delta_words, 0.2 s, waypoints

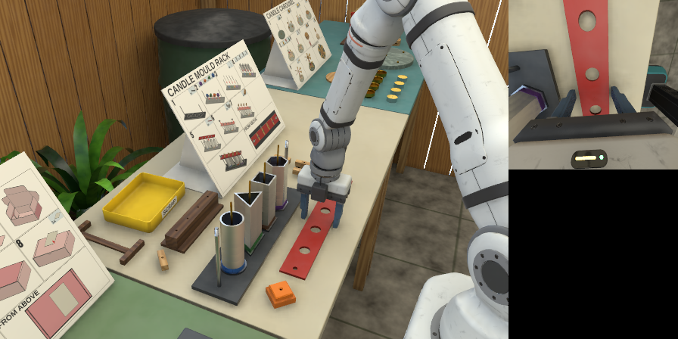R 159 674 821, 0 100 0, 91 0 -41, 67. Base. Camera 686, 0 55 84, 100 -1 0

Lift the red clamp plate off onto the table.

R left 1 up 30 near 1 tipaway 0 open 1 B500500500
